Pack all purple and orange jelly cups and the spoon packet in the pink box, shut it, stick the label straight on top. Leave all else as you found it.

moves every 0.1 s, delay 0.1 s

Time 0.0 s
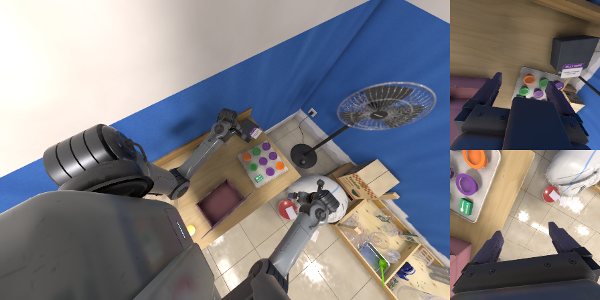C569 R596711259498600508594504467094e530644195 L509698341512599498581491558094e449652271 E557569

hold
R500497500 L500497500
R500491500e500491500 L500491500e500491500
R500483500e500482500 L500483500e500482500
R501476500e500478500 L500476500e500478500
R500475500e500479500 L500475500e499479501
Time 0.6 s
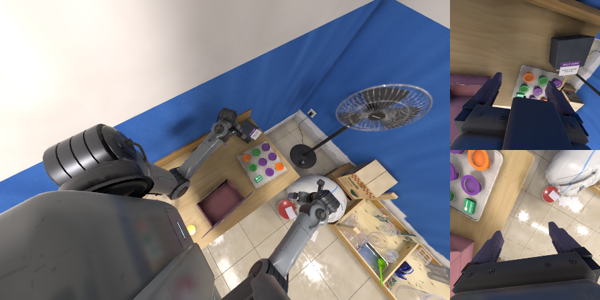C569 R594705258498600508594504467094e527639195 L507692341512599498581491558094e446648271 E557569

R499477500e500480500 L500477500e500479501
R500480500e500480500 L500480500e500480500
R500485500e501480501 L500485500e501480499
R500492500e501485501 L500493500e501486498
hold
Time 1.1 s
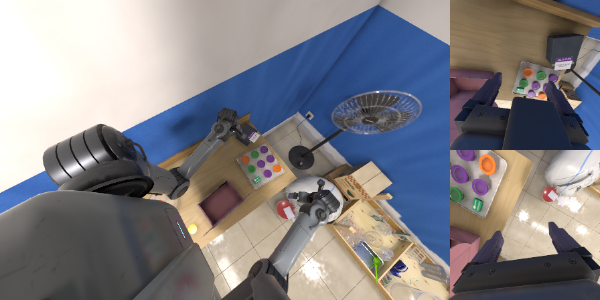C568 R596710260498600508594504466094e528644198 L509696344512599498582491557094e448652274 E557569

hold
hold
hold
R500500500
R501500498500499500500
R504501494500497498500
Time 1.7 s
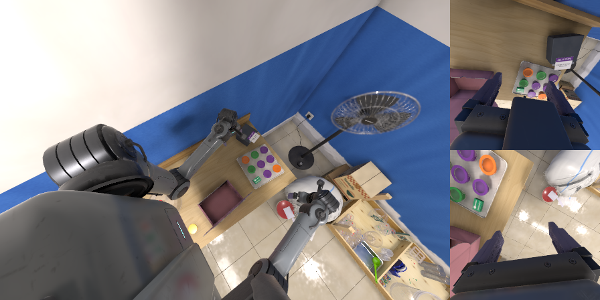C568 R596712260498600508594504466094e528644198 L509698343512599498582491557094e448652274 E557569

R508501488499493496500
R512501482499488494500
R517501475498484493500
R519501469497480491500
R521499465496476489500
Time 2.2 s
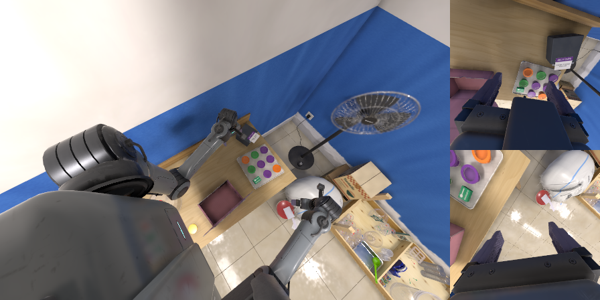C568 R601712252505600507599496483094e529646191 L509698344512599498582491557094e448652274 E557569

R521498461494472488500e499506467
R521495459492468488500e499505464
R519492458490464487500e500504458
R517489457488460487500e500502453
R512487459485456487500e500498451
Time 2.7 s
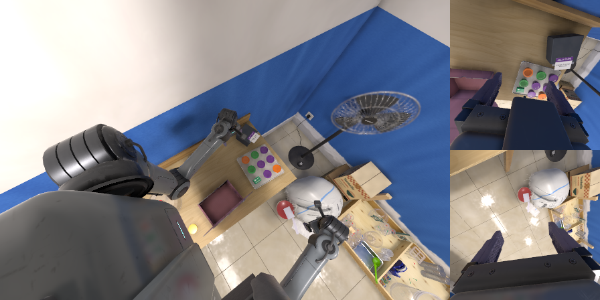C568 R612710230526597502588476541094e528649171 L509698344512599497582491557094e448652274 E557569

R507485462483453487500e500494450
R502483466481452488500e499491450
R496482471479450489500e500488450
R489482476477448490500e501484451
R483483480476448491500e501480453
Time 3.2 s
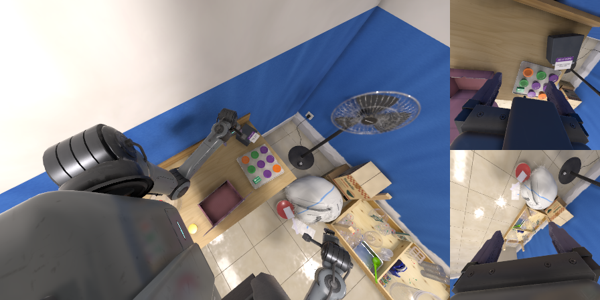C568 R614701211545589503515489598094e528645143 L509698344512599497582491557094e448652274 E557569

R478485484476448492500e502478457
R472487488477449494500e503476460
R467488490477451494500e503475464
R465490492478452495500e503474468
R462492493480454496500e504474472
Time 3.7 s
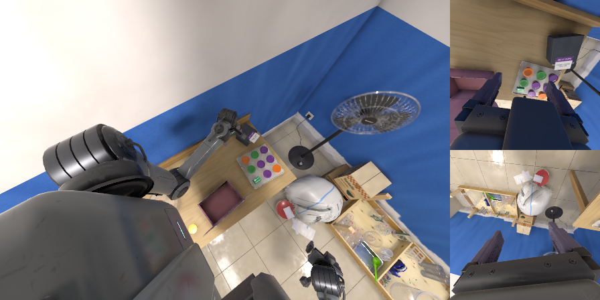C568 R600693202551585512429533562094e529632119 L509698344512599497582491557094e448652274 E557569

R463493493482458497500e505475475
R463495492484462498500e505477480
R466496493487466499500e505479484
R470497494489471499500e505482487
R474497495491477500500e505486491
